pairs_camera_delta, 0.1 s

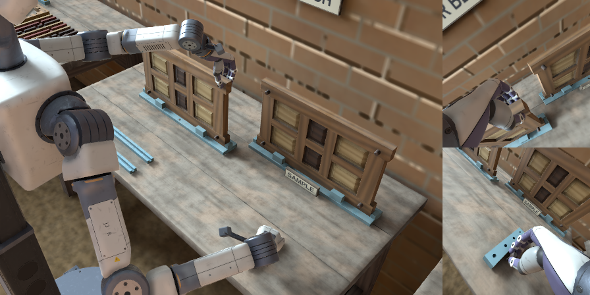R 105 296 1256, -10 66 74, 42 -65 63, 5, tips 15 35 124, 24 55 126, 7 57 126, -9 41 58, -21 40 53. L 14 -217 1475, 9 81 58, -72 45 -52, 21, tips 16 -27 125, 21 -64 125, 4 -64 125, -12 -64 121, -27 -63 109. Base. Camera 1098, 1 -75 -66

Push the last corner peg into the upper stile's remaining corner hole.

R: position x=+0 y=-3 z=-3 grip=-5 thumb thumb_x=+1 thumb_y=+11 thumb_z=-3 index index_x=-1 index_y=-4 index_z=-1 middle middle_x=+0 middle_y=-7 middle_z=-3 ring ring_x=-1 ring_y=+1 ring_z=-1 little little_x=+0 little_y=+1 little_z=-1 | L: position x=+0 y=+0 z=-1 rotation rx=+0.0 ry=-0.1 rz=-0.1 grip=-15 thumb thumb_x=+1 thumb_y=-15 thumb_z=-4 index index_x=-1 index_y=+5 index_z=-1 middle middle_x=+1 middle_y=+5 middle_z=-2 ring ring_x=+0 ring_y=+2 ring_z=+0 little little_x=+0 little_y=+2 little_z=+0 | base forward=+0 left=+0 turn_left=+0.0
